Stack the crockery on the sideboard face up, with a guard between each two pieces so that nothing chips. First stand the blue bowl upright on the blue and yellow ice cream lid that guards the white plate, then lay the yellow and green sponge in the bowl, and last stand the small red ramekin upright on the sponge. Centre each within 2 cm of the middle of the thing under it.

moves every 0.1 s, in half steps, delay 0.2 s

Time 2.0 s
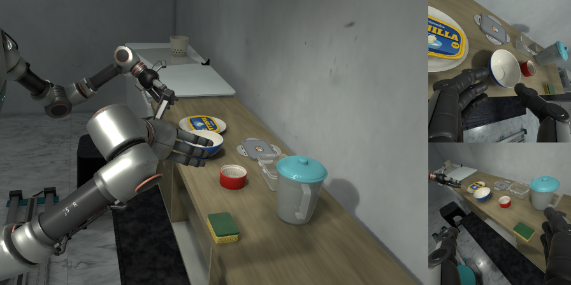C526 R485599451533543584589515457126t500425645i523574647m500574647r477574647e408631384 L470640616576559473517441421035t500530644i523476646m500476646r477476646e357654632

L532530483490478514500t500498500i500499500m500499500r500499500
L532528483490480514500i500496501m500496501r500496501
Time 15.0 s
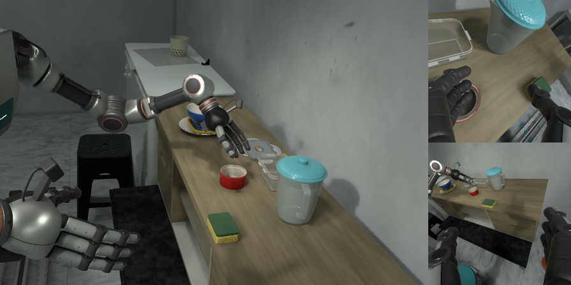C526 R463599377560543568569515429126t500425645i523574647m500574647r477574647e367631340 L525646526554570453459474413086t500553645i523449647m500449647r477449647e424642580

L490522425515532494500e515496467
L488522425515532492500e515496467
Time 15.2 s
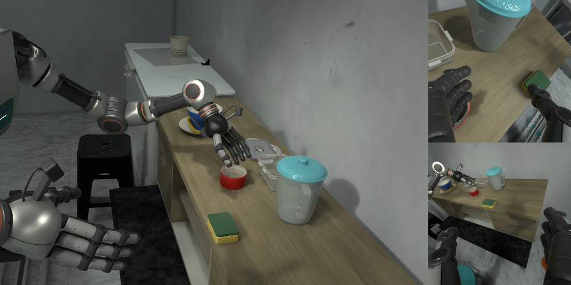C526 R463599377560543568569515429126t500425645i523574647m500574647r477574647e367631340 L524648518550571451448480417086t500553645i523449647m500449647r477449647e425641577

L491520427515530492500e517494465
L491520427515530494500e518490463
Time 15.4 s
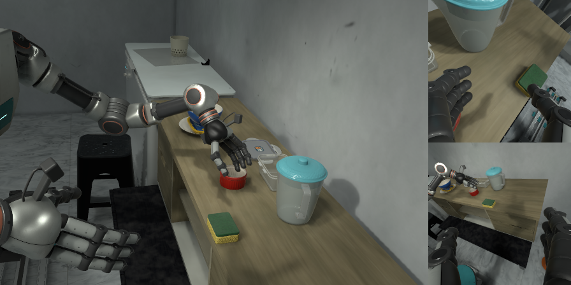C526 R463599377560543568569515429126t500425645i523574647m500574647r477574647e367631340 L523651511547572450440485422086t500553645i523449647m500449647r477449647e427641573

L491520427515532494500e518488461
L490518425515532492500e518488459
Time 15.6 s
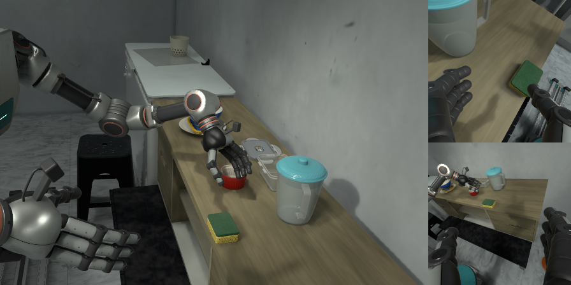C526 R463599377560543568569515429126t500425645i523574647m500574647r477574647e367631340 L522653503544574449431491428086t500553645i523449647m500449647r477449647e429640569

L491520427515530492500e518488457
L491520431513528494500e516486457
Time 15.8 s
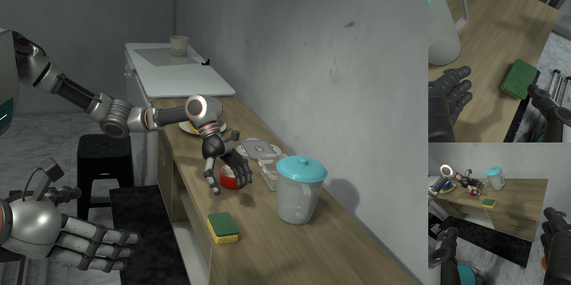C526 R463599377560543568569515429126t500425645i523574647m500574647r477574647e367631340 L521655495539576448422497437086t500553645i523449647m500449647r477449647e431639565

L492518438511526494500e514484459
L493512453509520495500e511488468
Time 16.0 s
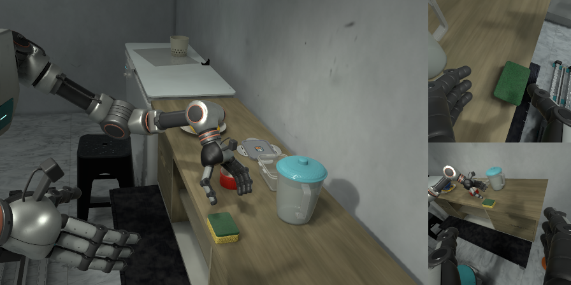C526 R463599377560543568569515429126t500425645i523574647m500574647r477574647e367631340 L519658485535578448414504449086t500553645i523449647m500449647r477449647e433637560

L495508468508514497500
L498504486
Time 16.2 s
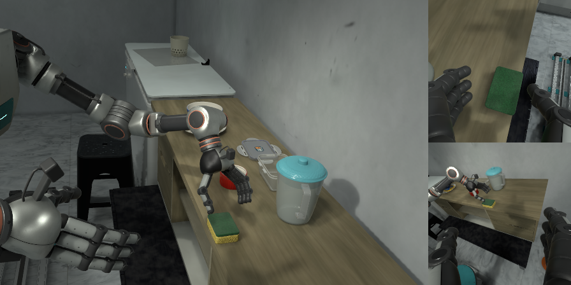C526 R463599377560543568569515429126t500425645i523574647m500574647r477574647e367631340 L519659480533579448411507455086t500553645i523449647m500449647r477449647e434635556

L499500496
hold
